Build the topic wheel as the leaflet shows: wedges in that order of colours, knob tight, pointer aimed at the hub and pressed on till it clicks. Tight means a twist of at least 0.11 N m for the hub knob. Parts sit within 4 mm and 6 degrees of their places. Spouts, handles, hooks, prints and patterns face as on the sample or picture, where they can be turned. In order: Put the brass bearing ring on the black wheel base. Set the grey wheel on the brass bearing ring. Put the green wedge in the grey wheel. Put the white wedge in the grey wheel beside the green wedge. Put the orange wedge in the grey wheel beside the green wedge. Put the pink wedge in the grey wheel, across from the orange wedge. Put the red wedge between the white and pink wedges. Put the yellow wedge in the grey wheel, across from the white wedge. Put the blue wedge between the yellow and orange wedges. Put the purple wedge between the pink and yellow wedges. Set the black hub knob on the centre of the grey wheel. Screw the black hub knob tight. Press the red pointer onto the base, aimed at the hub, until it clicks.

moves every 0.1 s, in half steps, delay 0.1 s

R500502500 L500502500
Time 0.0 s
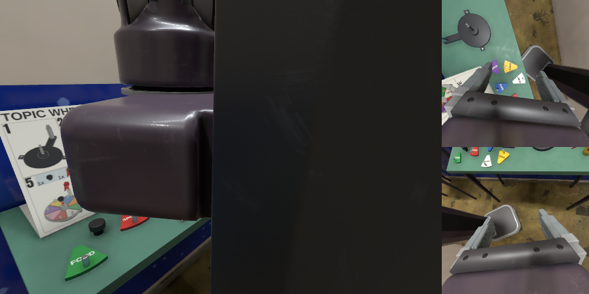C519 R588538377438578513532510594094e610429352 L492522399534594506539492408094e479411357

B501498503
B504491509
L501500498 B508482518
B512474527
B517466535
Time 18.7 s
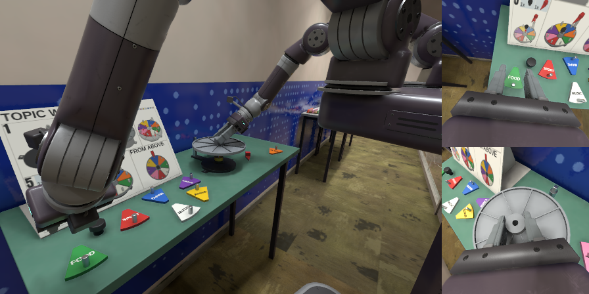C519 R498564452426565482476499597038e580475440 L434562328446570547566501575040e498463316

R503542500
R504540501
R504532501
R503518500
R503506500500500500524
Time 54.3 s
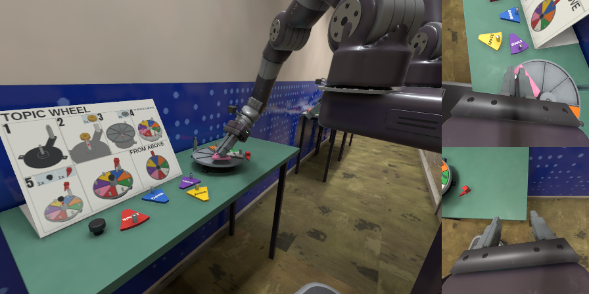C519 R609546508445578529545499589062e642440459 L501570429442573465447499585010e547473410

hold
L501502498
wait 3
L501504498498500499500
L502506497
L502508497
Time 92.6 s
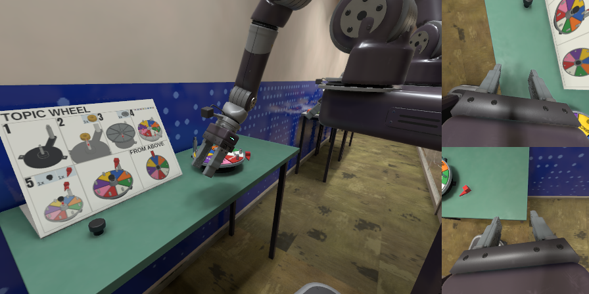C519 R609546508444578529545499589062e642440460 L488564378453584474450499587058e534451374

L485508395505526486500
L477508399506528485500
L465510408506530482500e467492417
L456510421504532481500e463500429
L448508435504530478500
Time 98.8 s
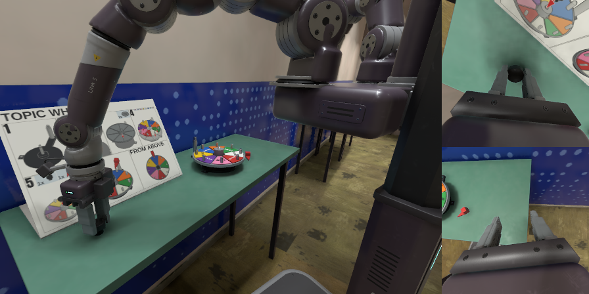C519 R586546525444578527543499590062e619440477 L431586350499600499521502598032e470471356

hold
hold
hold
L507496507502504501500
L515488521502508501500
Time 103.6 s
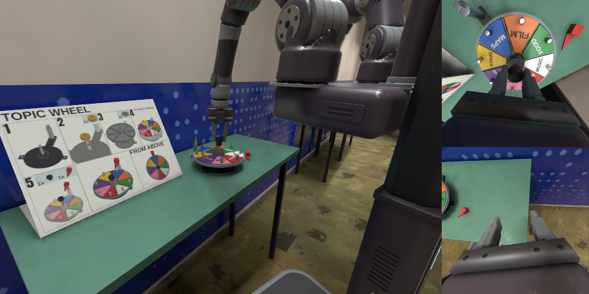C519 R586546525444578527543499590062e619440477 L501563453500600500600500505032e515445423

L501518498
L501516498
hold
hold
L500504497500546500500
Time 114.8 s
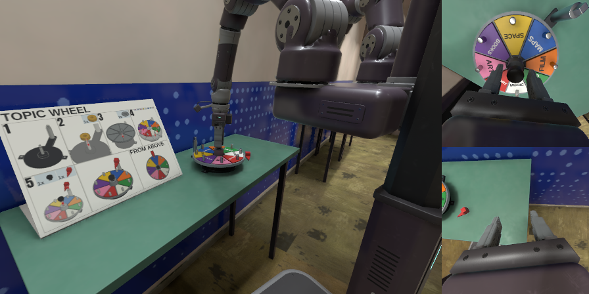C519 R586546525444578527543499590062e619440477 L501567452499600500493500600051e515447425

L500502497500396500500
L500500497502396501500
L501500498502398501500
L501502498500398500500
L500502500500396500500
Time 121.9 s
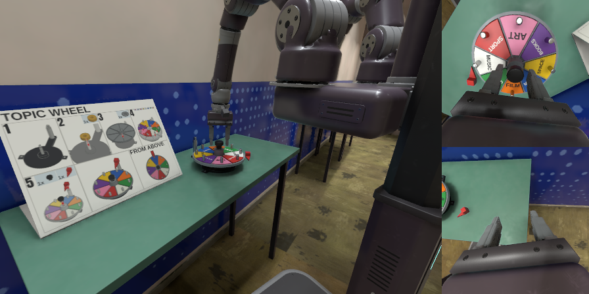C519 R586546525444578527543499590062e619440477 L501567452499600500402499479051e515448425

L501500498502392501500
L501500498500394500500
L500502497500394500500
L498502499502392501500
L501502498502394501500
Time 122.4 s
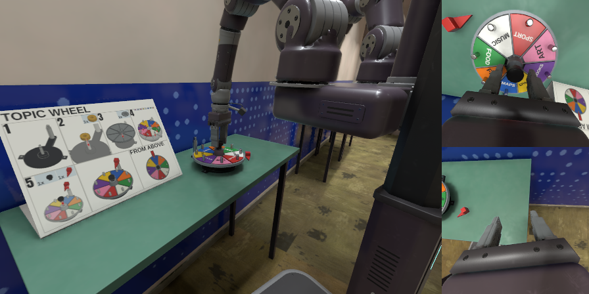C519 R586546525444578527543499590062e619440477 L501567452499600499466499406051e515448425

L501500498502396501500
L501500498502394501500
L501502498502392501500
L500502500502394501500
L498500499502394501500
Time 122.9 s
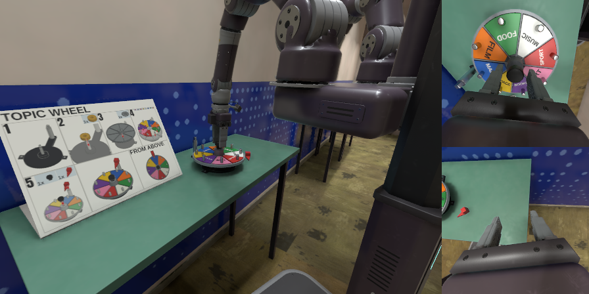C519 R586546525444578527543499590062e619440477 L501567452499600500561500421051e515448425

L500500497502402501500
L501502498500438500500
L501502498
L501500498500498500500
L501500498500500500479
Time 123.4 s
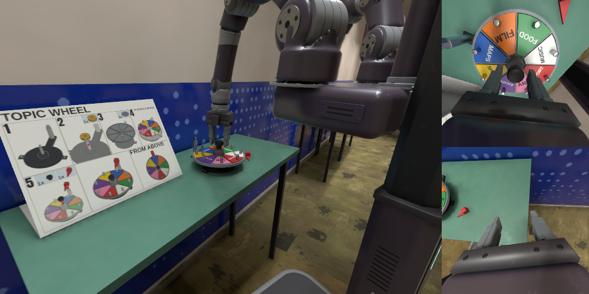C519 R586546525444578527543499590062e619440477 L501567452499600499591501458051e515448424

hold
hold
hold
L500502497502508501500
L500502497500544500496
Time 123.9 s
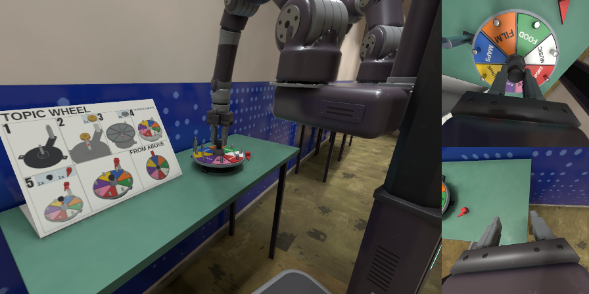C519 R586546525444578527543499590062e619440477 L501567452499600500590501456033e515448424

L498502499500584500500
L500502497500602500500
L500502497498604499500
L500502497498606499500
L500502497498608499500
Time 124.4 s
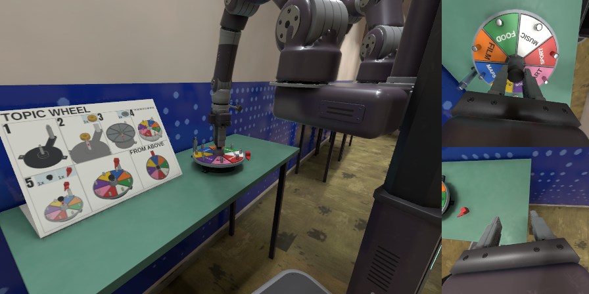C519 R586546525444578527543499590062e619440477 L501567452499600500530501404033e515448424

L500502497498606499500
L500502497498606499500
L500502497497606500500
L500502497497606500500
L500502497497606500500
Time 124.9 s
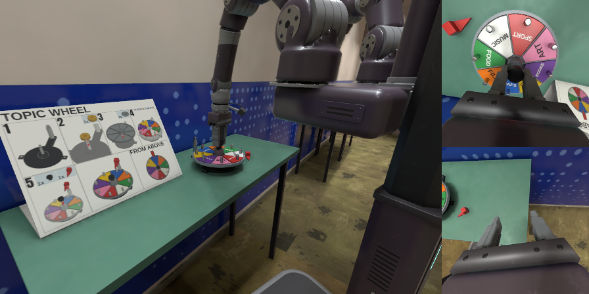C519 R586546525444578527543499590062e619440477 L501567452500600500428500431033e514448425

L500502497497606500500
L500502497499606502500
L500502497499606502500
L500502497499604502500
L500502497500606500500
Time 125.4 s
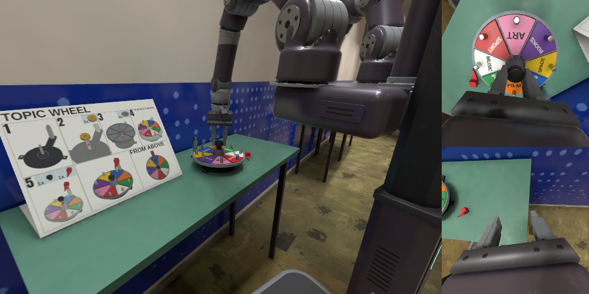C519 R586546525444578527543499590062e619440477 L501567452499600500403499524033e515448425

L500502497500606500500
L500502497499608502500
L500502497497604500500
L500502497498604499500
L500502497498604499500
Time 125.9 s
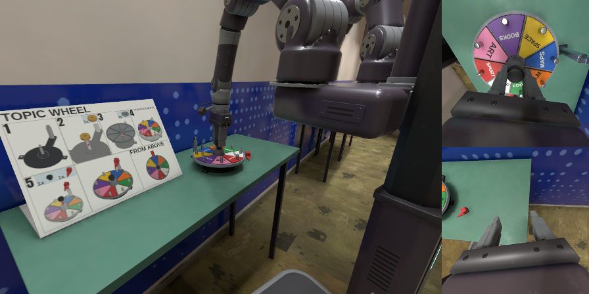C519 R586546525444578527543499590062e619440477 L501567452499600500469500595033e514448425

L500502497498604499500
L500502497498606499500
L500502497497606500500
L500502497499606502500
L500502497497598500518
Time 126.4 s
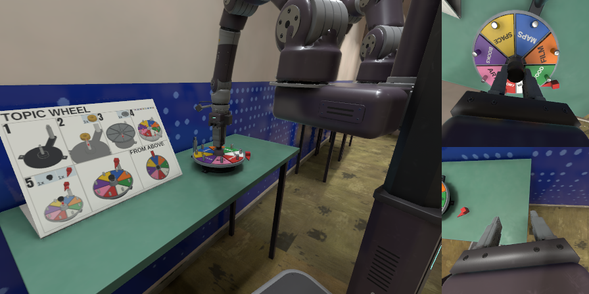C519 R586546525444578527543499590062e619440477 L501567452499600501563500578033e514448425

L498502499497560500500
L498500499500522500500
L500500500
hold
hold
hold
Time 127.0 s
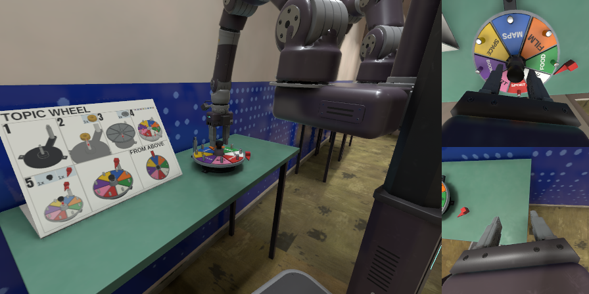C519 R586546525444578527543499590062e619440477 L501567452499600500582500558051e514448425

L501500498500456500500
L501500498500412500500
L500502497500398503500
L498502499500398503500
L500500500502398501500
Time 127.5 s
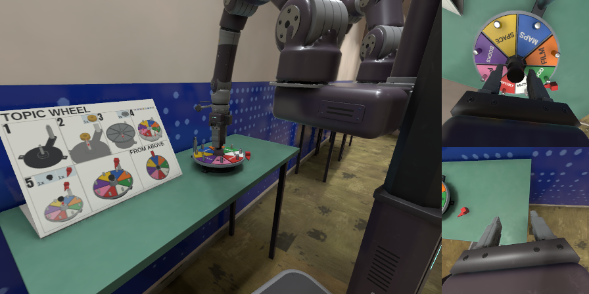C519 R586546525444578527543499590062e619440477 L501567452499600500524501597051e514448425

L501500498500396500500
L501502498500396500500
L500502497502398501500
L500502497502396501500
L501502498500396500500
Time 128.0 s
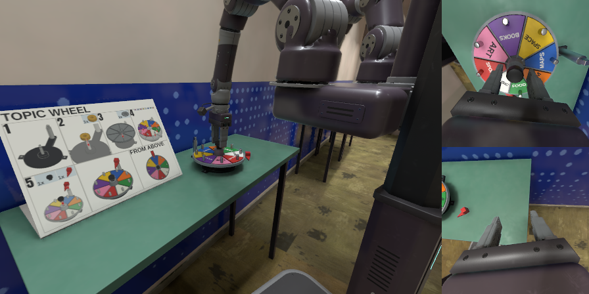C519 R586546525444578527543499590062e619440477 L501567452499600500433499574051e514448425

L501502498500396500500
L501500498502396501500
L501500498502398501500
L501502498500396500500
L500502497500396500500
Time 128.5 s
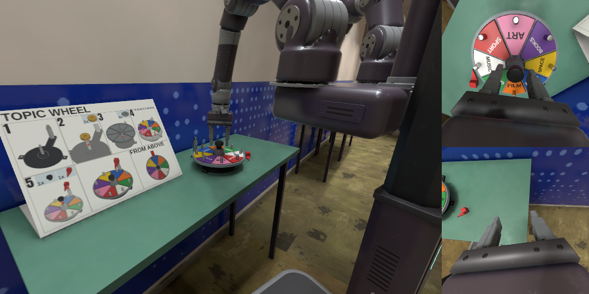C519 R586546525444578527543499590062e619440477 L501567452499600500401499485051e515448425

L500502497502396501500
L501500498502398501500
L500500500502396501500
L500500500502398501500
L501502498500398500500
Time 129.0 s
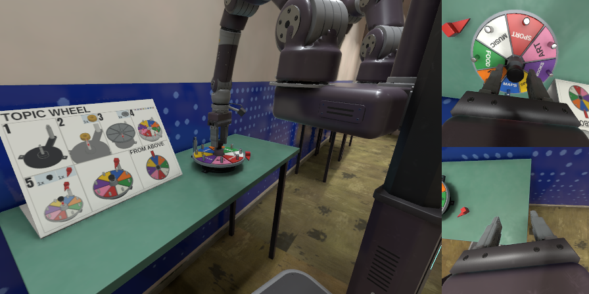C519 R586546525444578527543499590062e619440477 L501567452499600500450499414051e515448425

L500502497500398500500
L500502497502396501500
L501500498502396501500
L501500498502404501500
L500500500502440501500
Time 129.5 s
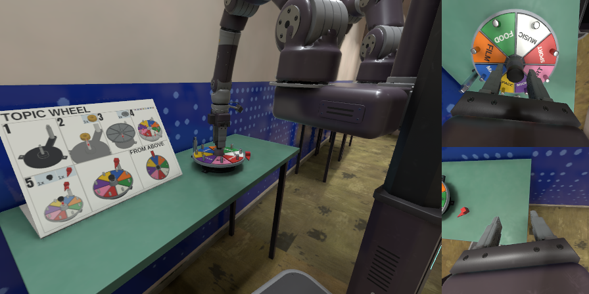C519 R586546525444578527543499590062e619440477 L501567452499600499543500410051e515448425

L500502500500480500500
hold
L500502497500500500479
hold
hold
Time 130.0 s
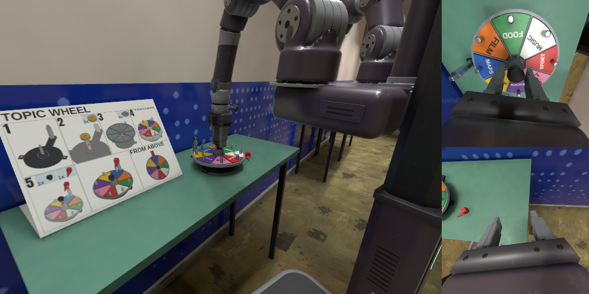C519 R586546525444578527543499590062e619440477 L501567452499600499558500419033e515448425

hold
L501500498500508500500
L501500498500548500496
L501500498501588498500
L501500498501606498500
L501500498498608499500
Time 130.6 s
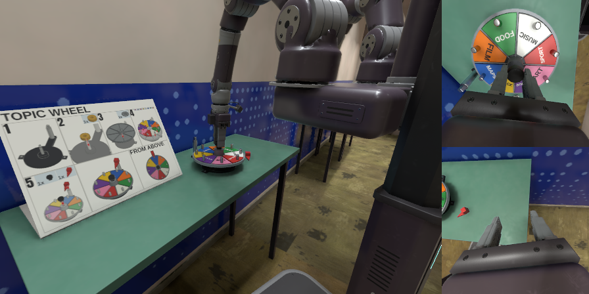C519 R586546525444578527543499590062e619440477 L501567452499600500527500404033e515448425

L501500498498608499500
L501500498498608499500
L501500498498608499500
L500500497498608499500
L500500497500610500500
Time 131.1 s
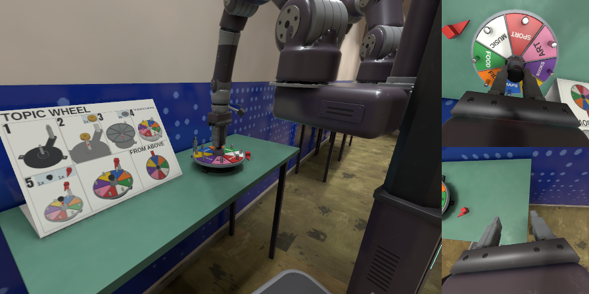C519 R586546525444578527543499590062e619440477 L501567453499600500425500434033e514448425

L500500497500610500500
L500500497498608499500
L500500497500608500500
L500500497500610500500
L500500497498610499500
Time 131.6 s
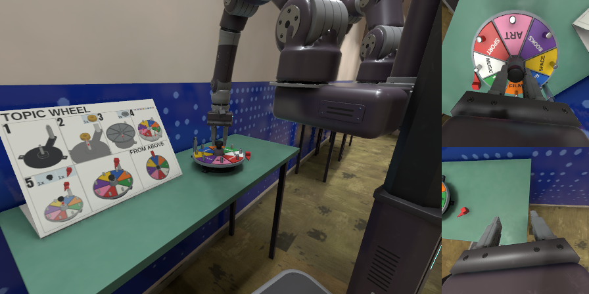C519 R586546525444578527543499590062e619440477 L501567453499600500405499531033e515448425

L500500497498610499500
L500500497498610499500
L500500497498610499500
L500500497498610499500
L498500499497608500500
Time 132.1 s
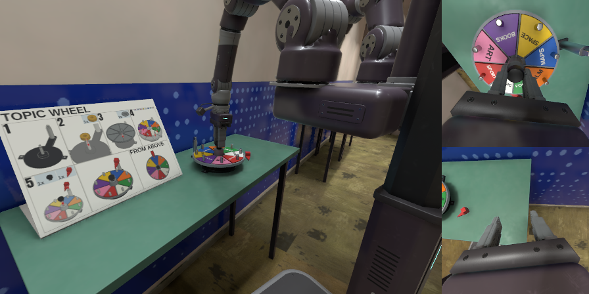C519 R586546525444578527543499590062e619440477 L501567453499600501469499595033e515448425

L498500499497600500500
L498500499497564500500
L498500499500526500500
hold
hold
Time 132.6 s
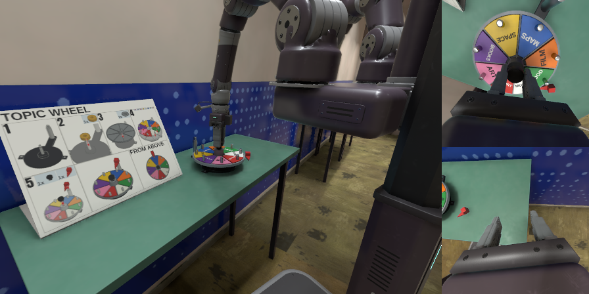C519 R586546525444578527543499590062e619440477 L501567453499600499536501593033e514448425

L501500498500504500510
hold
hold
L500502497
hold
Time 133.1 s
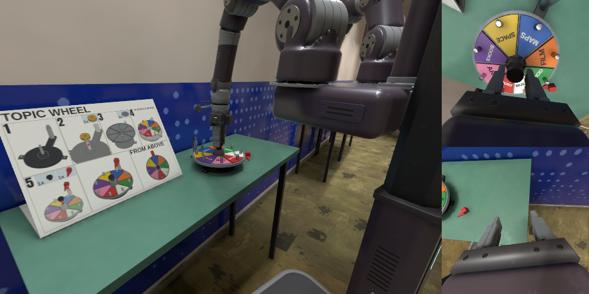C519 R586546525444578527543499590062e619440477 L501567452499600499538501593043e514448425

L501502498502500501490
hold
hold
L501498498
L501488498
L504472501500498500500
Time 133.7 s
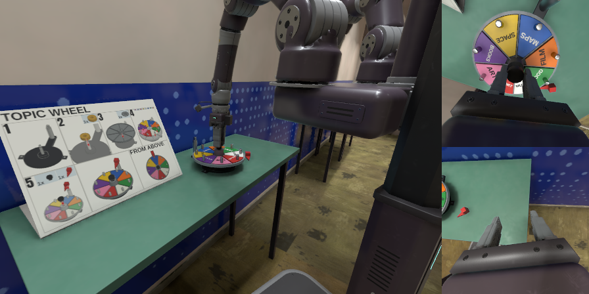C519 R586546525444578527543499590062e619440477 L501567452499600500538501593034e515448425

L519452514500492500500
L538442533501488498512
L561472549501482498500
L574512558500476500500
L577538561500476500500
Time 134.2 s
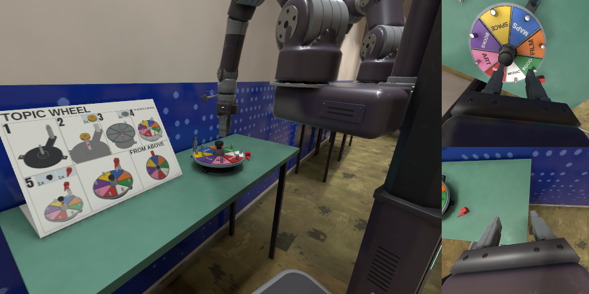C519 R586546525444578527543499590062e619440477 L511559460499600500527500596046e524444428

L574548561501476498500
L571554556502476497500
L568556552501478498500
L557554544501482498500
L543548533503486500500
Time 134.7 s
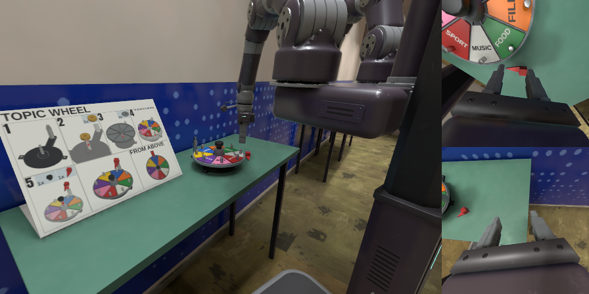C519 R586546525444578527543499590062e619440477 L530572476499600499506501600046e536460438

L526536519503492500500
L513524507
L504514501
hold
hold
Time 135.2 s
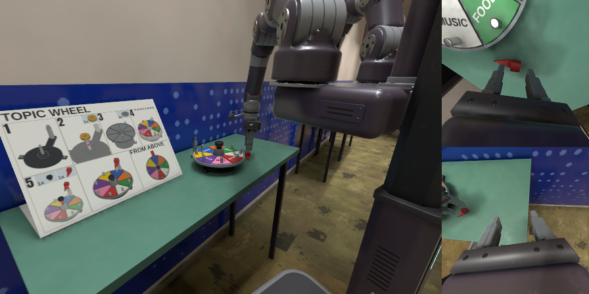C519 R586546525444578527543499590062e619440477 L535579480500600500501500600046e538466439

hold
L500520497500498500500
L500538500
L500540500
L500534497501500498460
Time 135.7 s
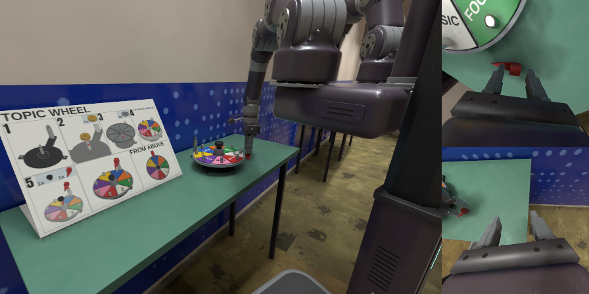C519 R586546525444578527543499590062e619440477 L535584480500600500500500600046e538470440

L500522497503500500460
L500508500502500501466
L500504500
hold
hold
hold
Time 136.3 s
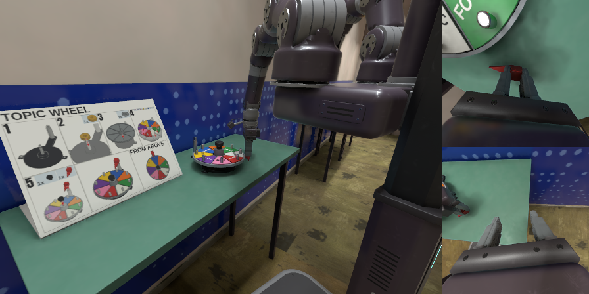C519 R586546525444578527543499590062e619440477 L535587480500600500500500600022e538474440

hold
L500492500
L498478499
L491452499500496500500
L479430495500490500500
L460422493500482500500
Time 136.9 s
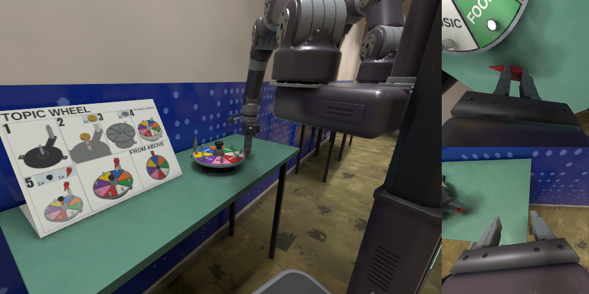C519 R586546525444578527543499590062e619440477 L533578480500600501497499600022e536465439

L441426492498476499500
L427438492498470499500
L421454490497466500500
L418468490499464502500
L417478489499464502500
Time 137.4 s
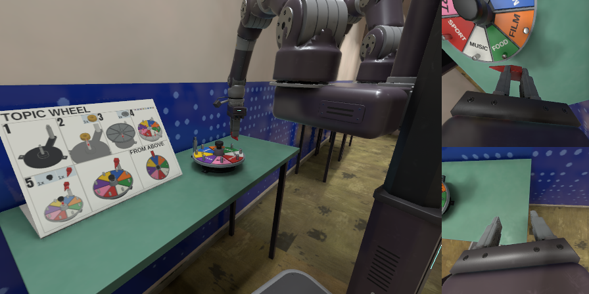C519 R586546525444578527543499590062e619440477 L513562478500600500469500595022e525453434

L417486489500466500500
L418490490500466500500
L418494490499466502500
L418494490499466502500
L419496489500466503500
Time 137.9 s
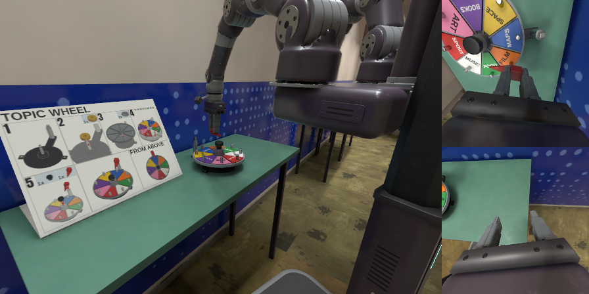C519 R586546525444578527543499590062e619440477 L490559476501600500439501580022e512455431

L425500490502466501500
L436504493500472500500
L449508492499478502500
L469512495500486503500
L485512497502494501500
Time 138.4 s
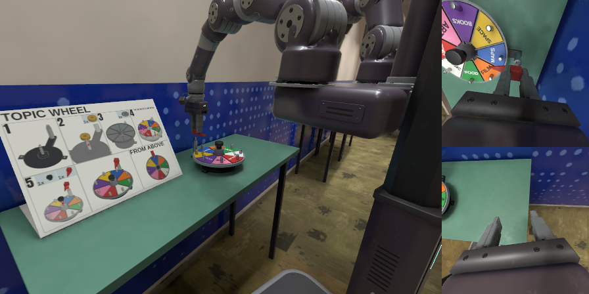C519 R585546525444578527543499590062e619440477 L475561474500600500422500563022e503460429

L494508498
L498504499
hold
hold
hold
L501506498500498500500
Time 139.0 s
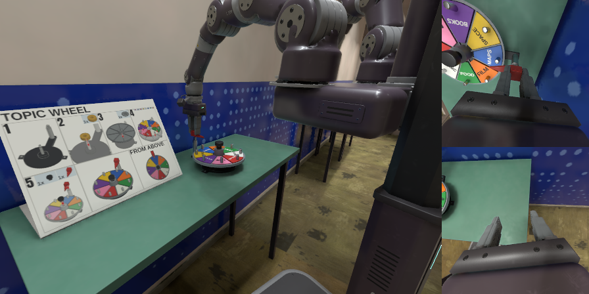C519 R586546525444578527543499590062e619440477 L474562474500600500422500563022e503461429

L501510498
L501514498
L501516498
hold
hold
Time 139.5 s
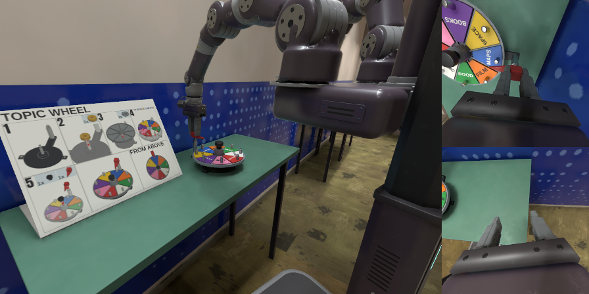C519 R586546525444578527543499590062e619440477 L474563474500600500421500562022e502463429

hold
L502508497
L501504498
L501498498
L501492498
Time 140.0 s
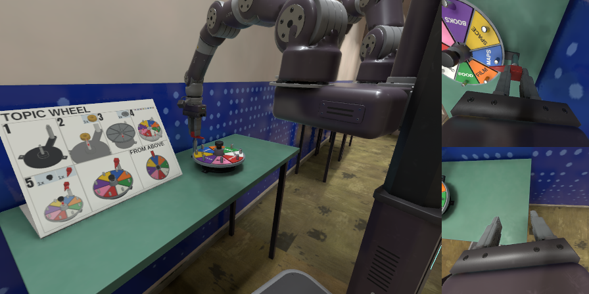C519 R586546525444578527543499590062e619440477 L474563474500600500421500562022e503462429

L501492496
L501496496
hold
L500500500
hold
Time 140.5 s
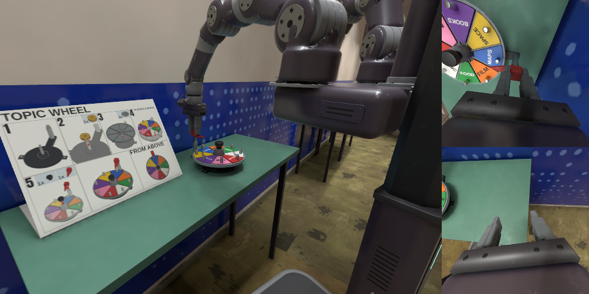C519 R586546525444578527543499590062e619440477 L474562474500600500421500562022e503461429

hold
L501504498
L501510498501500498500
L501514498
L500516497
hold
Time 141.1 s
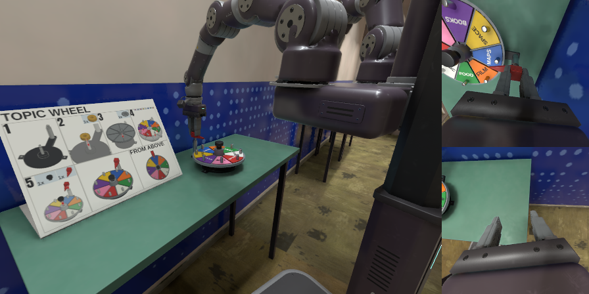C519 R586546525444578527543499590062e619440477 L474563474501600500421501562022e502463429

hold
hold
L501508496
L501504496
L501496496
